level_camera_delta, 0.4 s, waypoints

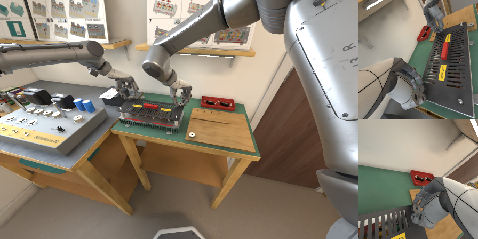R 5 322 495, 0 100 0, 82 0 57, 22, tips 16 33 134, 26 71 135, 7 72 135, -11 45 61. L -263 321 558, -1 100 -1, -87 -1 -49, 22, tips 16 -32 134, 26 -71 136, 6 -70 135, -11 -45 60. Base. Head -5 41. Camera 421, 0 65 76, 100 0 0

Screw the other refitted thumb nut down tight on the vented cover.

R501500500500407501503t500498500i500500500m500501500r500500500 L502500499501424500506t500503500i499498500m500497500r500501505 B500500500
